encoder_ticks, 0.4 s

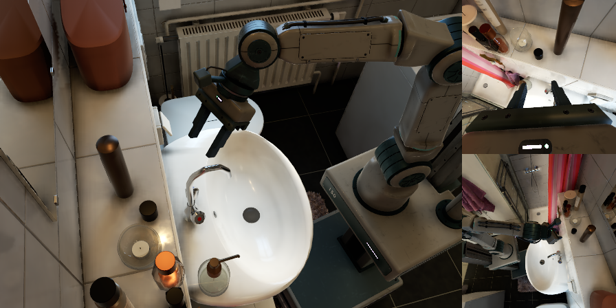R joints 16 4 -9 92 25 60 -44, 557 -142 1363, 54 14 -83, 21 -98 -3, 50. Torso joints 615. Camera 741 287 2040, -27 -47 -84, -90 44 4
2229,2090,1940,3090,2336,2729,1542,50,615

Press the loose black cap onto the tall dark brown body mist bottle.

2256,2181,1987,3146,2586,2526,1287,50,615
